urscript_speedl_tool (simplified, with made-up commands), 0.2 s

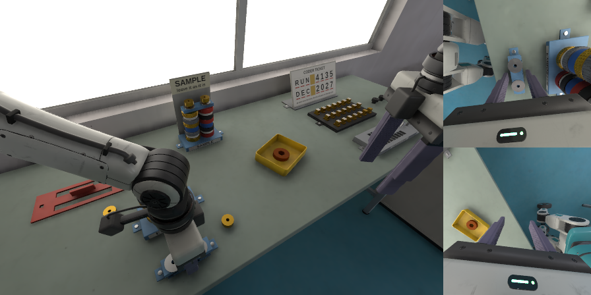R 296 276 246, 0 100 0, -14 0 -99, 69. L -76 454 162, 0 100 0, -48 0 87, 49. Base. Head -4 41. Camera 1328, 0 66 75, 100 0 0

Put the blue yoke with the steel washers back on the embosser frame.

right: speedl(in_tool([0.000, 0.000, 0.000, 0.00, 0.00, 0.00]), a=5)
right: rq_move(117)
left: speedl(in_tool([0.000, 0.000, 0.002, 0.00, 0.00, 0.00]), a=5)
left: rq_move(212)
set_base([0.000, 0.000, 0.00])
set_head([0.00, 0.00])
